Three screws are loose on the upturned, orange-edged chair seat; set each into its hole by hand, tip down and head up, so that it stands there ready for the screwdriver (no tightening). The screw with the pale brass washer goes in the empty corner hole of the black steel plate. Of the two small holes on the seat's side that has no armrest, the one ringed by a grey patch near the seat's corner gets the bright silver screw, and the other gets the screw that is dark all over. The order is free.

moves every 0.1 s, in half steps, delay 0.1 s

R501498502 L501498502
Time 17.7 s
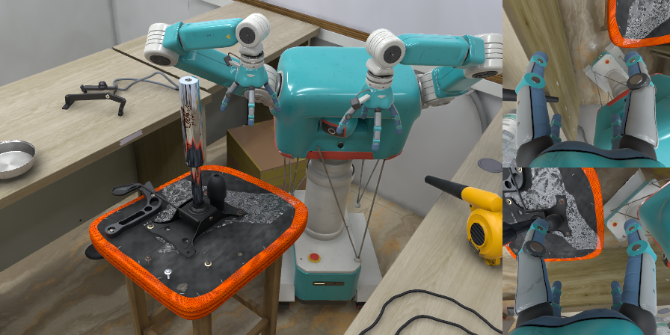C536 R506670550500600500600500502126t500427623i572500623m500572623r428500623e445641581 L578667519500600500400500498126t500573623i573500623m500427623r427500623e646626542

Ri502500499r498500499
Ri509500496r491500496
Ri512500494r488500494
Ri519500488r481500488
Ri515500490r485500490
Ri511500492r489500492
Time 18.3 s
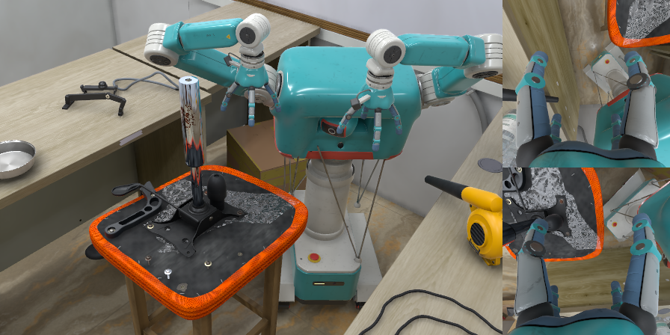C536 R506670550500600500600500502126t500427623i584500617m500572623r416500617e445641581 L578667519500600500400500498126t500573623i573500623m500427623r427500623e646626542

Ri506500495r494500495
hold
Rt500501500m500499500
R499494498t500509500m500491500
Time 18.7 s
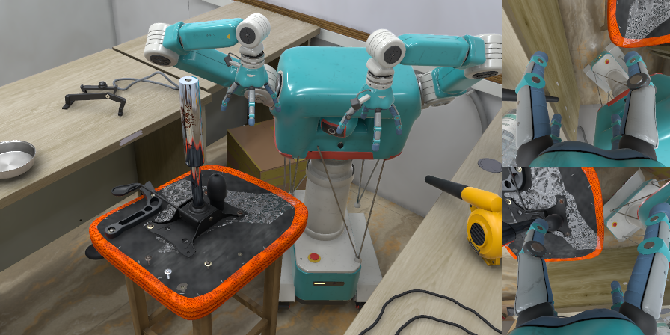C536 R506670550500600500600500502126t500427623i595500609m500572623r405500609e445641581 L578667518500600500400500498126t500573623i573500623m500427623r427500623e646626542

R500490493t500512500m500488500
R502490492t500511500m500489500
Rt500508499m500490499
Rt500506500m500490500
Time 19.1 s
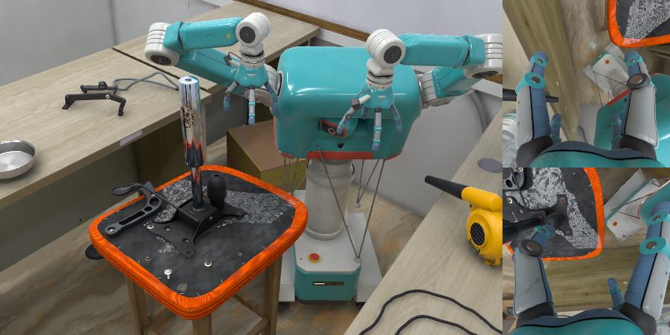C536 R506669548500600501600500502107t500440623i596500609m500560624r404500609e446640580 L578667518500600500400500498126t500573623i573500623m500427623r427500623e646626542

Rt500505500m500489500 L499496503
Rt500506500m500488500
Rt500507500m500489498
R499496503t500508500m500489494
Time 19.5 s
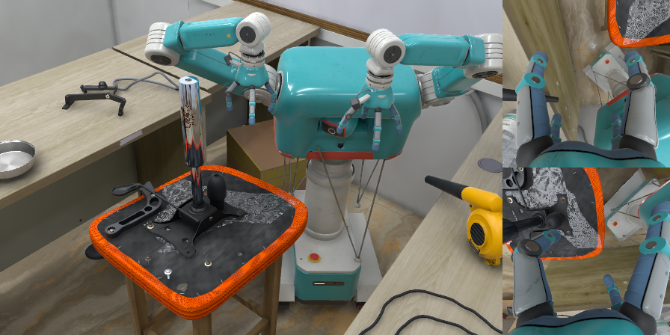C536 R506669548500600500600500502086t500447623i596500609m500547623r404500609e446640580 L578667519500600500400500498126t500573623i573500623m500427623r427500623e645626542

R499494503t500508500m500488490
Rt500507499m500487490
Rt500507496m500488493
Rt500509494m500489497
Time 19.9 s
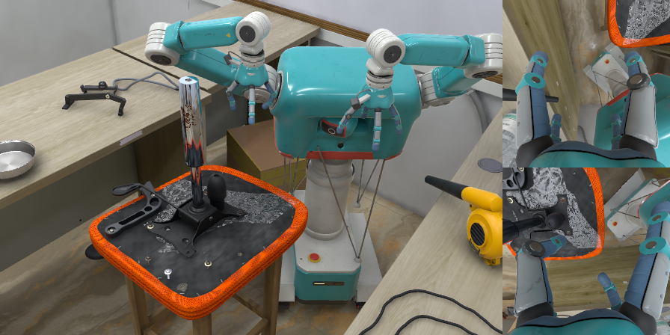C536 R506668548500600500600500502061t500457623i596500609m500531613r404500609e446640580 L578667519500600500400500498126t500573623i573500623m500427623r427500623e645626542

Rt500511491m500492499
Rt500513491
hold
R501494497497502499500t500507497
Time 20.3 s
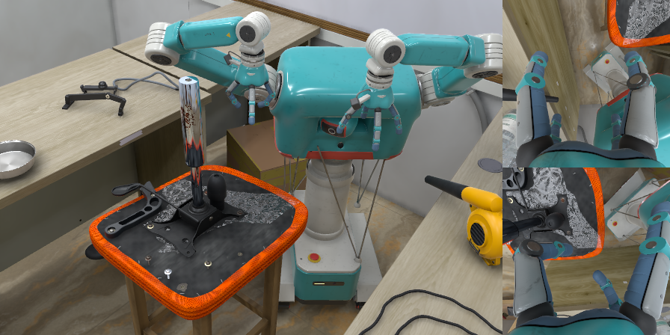C536 R506668548500600500600500502038t500471613i596500609m500522611r404500609e446640580 L578667519500600500400500498126t500573623i573500623m500427623r427500623e645626542

R502486487493504500500t500505500
R504476475488510500500t500500501
R506464459483514498500t500500499i499500501m500492496r501500501e511490484
R508452447476520498500t500502500i501500500m500499500r499500500e515488477
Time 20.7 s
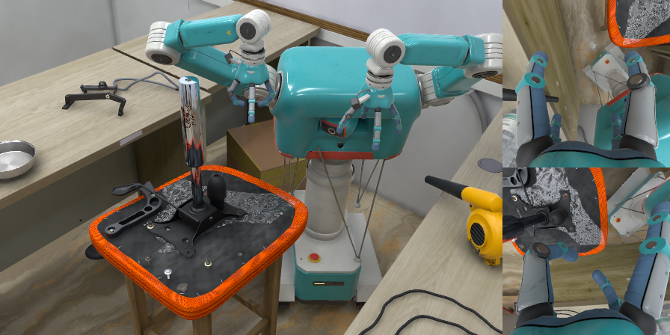C536 R507665544500600494600500497033t500475612i596500609m500522611r404500609e447638578 L578667519500600500400500498126t500573623i573500623m500427623r427500623e645626542

R508438435469524495500m500501501e518484475
R512424426465528493500e522480475
R512412418462532487500t500501500e528478472
R513402416459536485500m500501500e532478467
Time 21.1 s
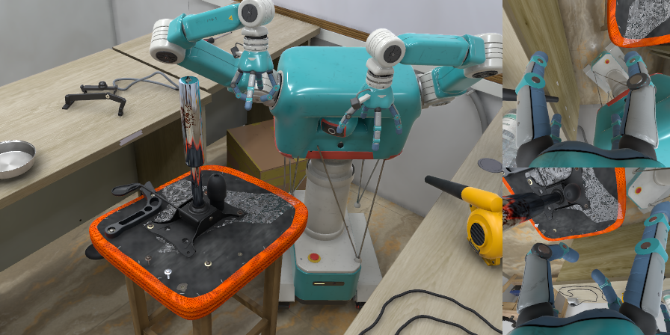C536 R509651528501596471597492479030t500478612i595500609m500521611r405500609e452634572 L578667519500600500400500498126t500573623i573500623m500427623r427500623e645626542

R512390414457540479500e538476462
R510386415460542475500e541480459
R508380414458544469500e545480457
R502382417463546464500e548484455
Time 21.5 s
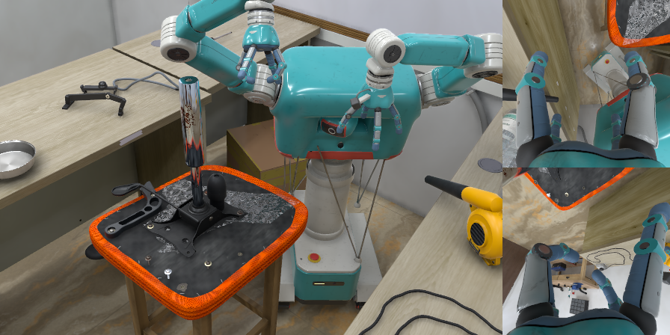C536 R512627508504582443584466457030t500478611i595500610m500521611r405500610e462629563 L578667519500600500400500498126t500573623i573500623m500427623r427500623e645626542

R496390423467546459500e550488454
R489404423472546456500e550494454
R481422425477546453500e550498454
R475440426481548453500e552502455
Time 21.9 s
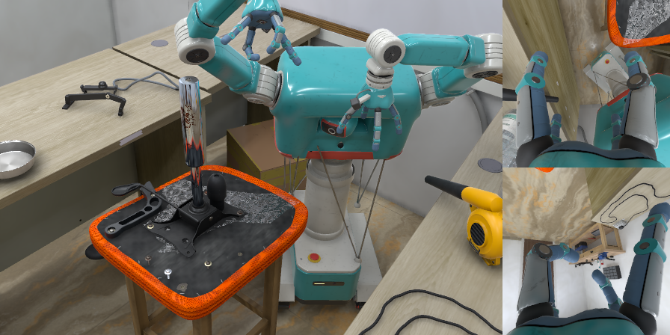C536 R510605490504566425550434444030t500478611i595500610m500521611r405500610e473627553 L578667519500600500400500498126t500573623i573500623m500427623r427500623e645626542

R470462425489548453500e552506455
R468484426496548454500e552508458
R468506430501546458500e549512462
R470526434505544462500e547514465
